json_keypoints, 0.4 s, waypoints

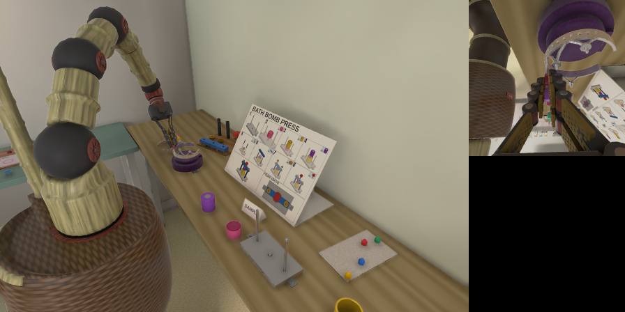R 478 326 125, -15 -65 -75, 97 -23 0, 5. Base. Camera -83 -667 687, 59 64 -50, 72 -69 -3
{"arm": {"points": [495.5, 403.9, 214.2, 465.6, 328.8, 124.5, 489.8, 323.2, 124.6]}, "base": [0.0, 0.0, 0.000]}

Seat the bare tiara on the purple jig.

{"arm": {"points": [496.5, 407.0, 206.0, 468.3, 331.1, 117.0, 488.1, 326.5, 116.9]}, "base": [-0.1, -0.1, 0.000]}
